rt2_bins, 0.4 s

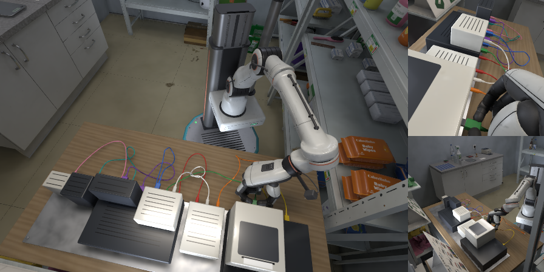R 705 -175 101, 35 -5 -93, -52 -84 -15, 3, tips 24 49 155, 26 82 157, 9 65 88, -15 61 79, -31 60 72. Base. Camera 854 -434 810, -54 18 -82, 24 97 5

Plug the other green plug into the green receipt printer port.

0 129 129 128 122 130 128 255 129 135 123 130 122 123 128 128 128 128 128 128 128 128 128 128 128 128
